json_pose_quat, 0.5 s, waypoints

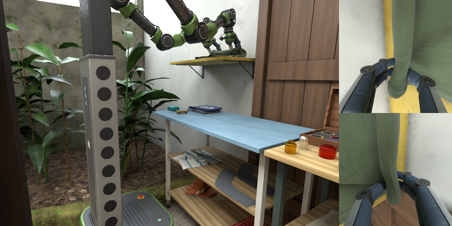R 798 -71 1243, 74 10 -66, 65 9 75, 4, tips 0 -14 147, 12 7 147, -12 7 147. L 805 116 1244, 74 -15 -65, -64 14 -76, 3, tips 0 13 147, 12 -7 147, -12 -6 147. Base. Camera -349 -1060 1073, 51 84 -18, 85 -52 0
{"right": {"position": [0.798, -0.071, 1.243], "rotation": [0.271, 0.598, 0.687, 0.311], "gripper": 0.004, "thumb": [0.000, -0.014, 0.147], "index": [0.012, 0.007, 0.147], "middle": [-0.012, 0.007, 0.147]}, "left": {"position": [0.805, 0.116, 1.244], "rotation": [0.263, -0.572, 0.707, -0.322], "gripper": 0.003, "thumb": [0.000, 0.013, 0.147], "index": [0.012, -0.007, 0.147], "middle": [-0.012, -0.006, 0.147]}, "base": [0.000, 0.000, 0.000]}

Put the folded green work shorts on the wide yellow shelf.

{"right": {"position": [0.799, -0.071, 1.247], "rotation": [0.275, 0.596, 0.684, 0.317], "gripper": 0.055, "thumb": [0.000, -0.041, 0.145], "index": [0.012, 0.035, 0.147], "middle": [-0.012, 0.040, 0.146]}, "left": {"position": [0.806, 0.116, 1.248], "rotation": [0.263, -0.572, 0.707, -0.321], "gripper": 0.058, "thumb": [0.000, 0.041, 0.145], "index": [0.012, -0.040, 0.146], "middle": [-0.012, -0.039, 0.146]}}
